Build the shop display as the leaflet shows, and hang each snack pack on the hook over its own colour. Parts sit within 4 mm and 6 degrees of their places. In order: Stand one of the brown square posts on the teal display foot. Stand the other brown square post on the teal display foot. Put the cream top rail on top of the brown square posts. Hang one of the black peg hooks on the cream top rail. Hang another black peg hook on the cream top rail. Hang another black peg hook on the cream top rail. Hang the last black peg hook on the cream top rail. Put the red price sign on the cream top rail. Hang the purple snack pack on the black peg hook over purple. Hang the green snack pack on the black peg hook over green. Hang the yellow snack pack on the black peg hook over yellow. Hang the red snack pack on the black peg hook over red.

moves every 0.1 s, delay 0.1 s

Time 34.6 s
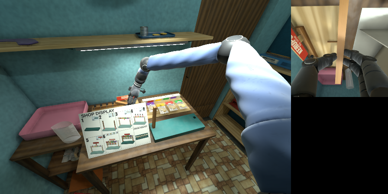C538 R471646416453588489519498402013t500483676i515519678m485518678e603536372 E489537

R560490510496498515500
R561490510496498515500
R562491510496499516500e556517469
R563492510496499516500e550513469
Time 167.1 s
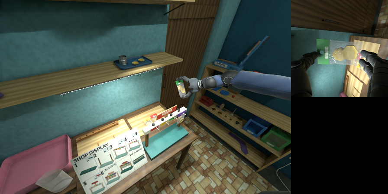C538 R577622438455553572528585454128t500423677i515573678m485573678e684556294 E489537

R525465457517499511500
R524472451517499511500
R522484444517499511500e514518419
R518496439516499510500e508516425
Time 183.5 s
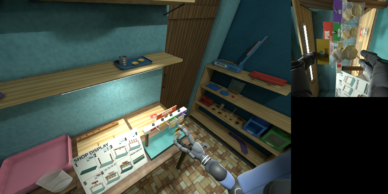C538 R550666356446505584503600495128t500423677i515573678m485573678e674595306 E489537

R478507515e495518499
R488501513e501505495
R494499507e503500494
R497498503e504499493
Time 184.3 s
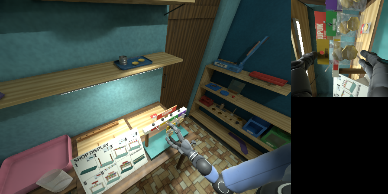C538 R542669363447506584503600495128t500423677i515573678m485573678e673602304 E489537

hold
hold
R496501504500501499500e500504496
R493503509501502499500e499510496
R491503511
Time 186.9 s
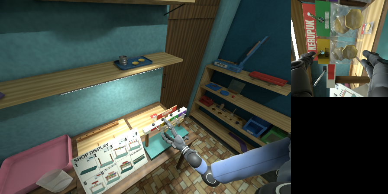C538 R535674374448505585503600496150t500412676i515584679m485584678e668609308 E489537

Rt500497500
hold
hold
R500499498
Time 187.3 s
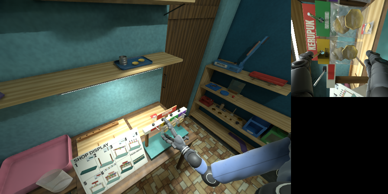C538 R535674374448505585503600496152t500408677i515591678m485591678e668609308 E489537

R501499495
R504498491
R508497485
R512497478
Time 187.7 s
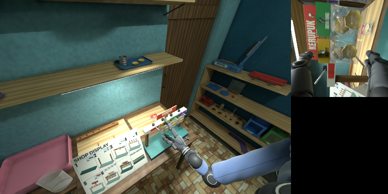C538 R537673371448505585503600496152t500408676i515591678m485591678e670608306 E489537

R515497471
R518493472e517489474
R521483480e520479472
R524471492
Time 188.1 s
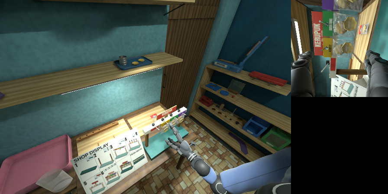C538 R544671361448506585504600495152t500408676i515591678m485591678e676603296 E489537

R526458503502500501500
R527450512503500502500
R526446520504500503500
R523446525505500503500
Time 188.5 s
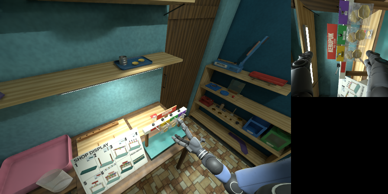C537 R555653364449503586502600498152t500408676i515591678m485591678e685583285 E489537

R520445530506500503500
R517448533507499504500
R514450537507499504500
R511452541507500504500
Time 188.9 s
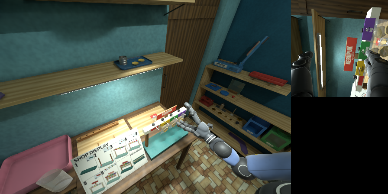C537 R564631378448493585496600506152t500408676i515591678m485591678e689570278 E489537

R508455545507501504500
R503459548507500504500
R498463551506500504500
R493468554505500504500
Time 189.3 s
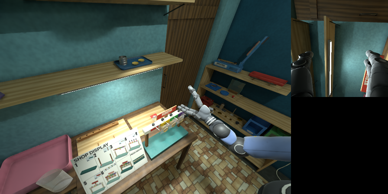C537 R567613398449482584491598516152t500408676i515591678m485591678e688570281 E489537

R488474557505501503500e488512536
R483483558504501502500e484515542
R476490563503501502500e477520552
R471502561
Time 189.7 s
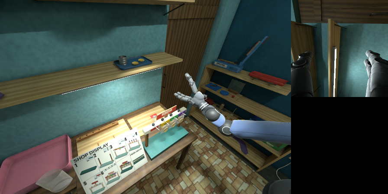C537 R562603423450474582486596522152t500408676i515591678m485591678e681577299 E489537

R469516551500501500500
R466524545498501498500
R465534537493501495500
R466542529486500492500
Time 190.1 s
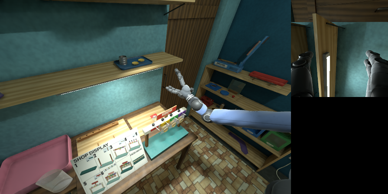C538 R549611444449475583487597521152t500408676i515591678m485591678e670586316 E489537

R468547520479500488500e489494519
R471549512475501484500e492485517
R474550506473500483500e492482517
R479548501473500483500e489483519
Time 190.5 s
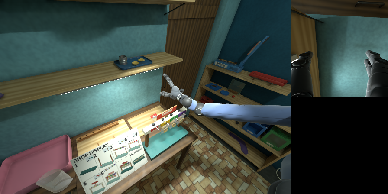C538 R537632453449508585504600492152t500408676i515591678m485591678e666583324 E489537

R482546498473500483500e486481523
R485544495473500483500
R488544494473500483500
R489545492472500482500
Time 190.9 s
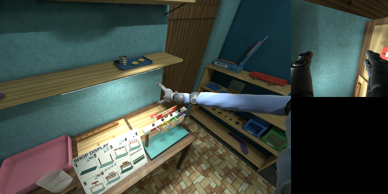C538 R530654452455549574525587457152t500408676i515591678m485591678e658577335 E489537

R490545491472500482500
R491545490472500482500e449487549
R493548488472500482500e439485552
R494550488472500482500e433488551
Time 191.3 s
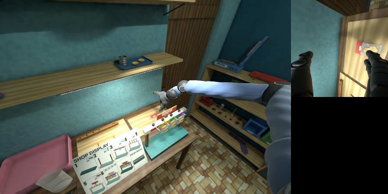C538 R527675448470582549542557429152t500408676i515591678m485591678e639572353 E489537

R495553488473500483500
R496554488474501483500
R497554490477501485500
R496550493481500488500
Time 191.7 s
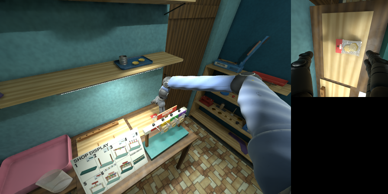C538 R527698442492599514550517415152t500408676i515591678m485591678e611575369 E489537

R497538495488500492500
R498525497494500495500
R499513498
R499506497499499499500
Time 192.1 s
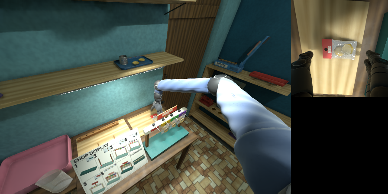C538 R528713440501600499551498414152t500408676i515591678m485591678e598581373 E489537

R499501498
R498500499
hold
hold
